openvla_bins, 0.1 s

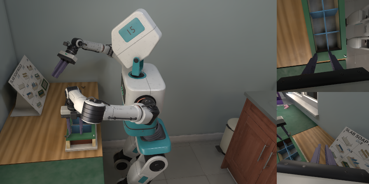R -529 -106 1477, -49 84 -21, -81 -36 47, 18. L -351 223 1303, -8 85 52, 98 -3 20, 48. Base. Camera 1004, 7 -85 -52

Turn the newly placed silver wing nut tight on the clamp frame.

128 128 128 128 128 128 36 129 131 124 129 120 123 96 128 128 128
